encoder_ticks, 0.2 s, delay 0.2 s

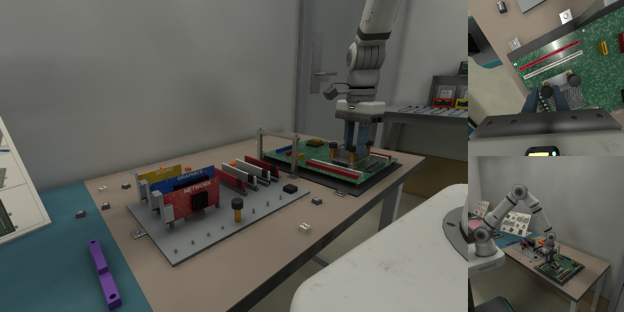R joints 41 36 113 0 31 -117, 428 -316 78, -1 0 -100, 97 -22 -1, 30. Torso joints 514. Base. Camera 83 274 268, 81 -50 -32, -54 -84 -3
2510,2455,3339,2044,2403,714,30,514,0,0,2048

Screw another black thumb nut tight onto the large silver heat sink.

2510,2454,3343,2047,2396,160,0,514,0,0,2048
